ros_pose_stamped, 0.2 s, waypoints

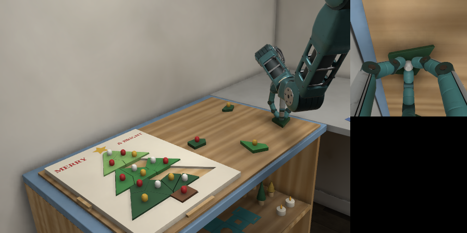R 416 -277 38, 0 0 -100, 43 90 0, 13, tips 0 -15 153, 13 7 153, -12 7 152. Base. Camera -279 785 566, 72 -58 -39, -64 -76 -6
pose: {position: {x: 0.4156, y: -0.2774, z: 0.0376}, orientation: {x: 0.222, y: 0.975, z: -0.001, w: 0.002}}
gripper: {position: 0.0127}
thumb: {thumb_x: 0.0000, thumb_y: -0.0151, thumb_z: 0.1526}
index: {index_x: 0.0126, index_y: 0.0073, index_z: 0.1526}
middle: {middle_x: -0.0124, middle_y: 0.0072, middle_z: 0.1525}
base: {forward: 0.0000, left: 0.0000, turn_left: 0.000}

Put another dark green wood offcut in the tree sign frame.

pose: {position: {x: 0.4157, y: -0.2774, z: 0.0372}, orientation: {x: 0.222, y: 0.975, z: -0.001, w: 0.002}}
gripper: {position: 0.0000}
thumb: {thumb_x: 0.0000, thumb_y: -0.0034, thumb_z: 0.1461}
index: {index_x: -0.0030, index_y: -0.0018, index_z: 0.1430}
middle: {middle_x: 0.0027, middle_y: -0.0014, middle_z: 0.1429}
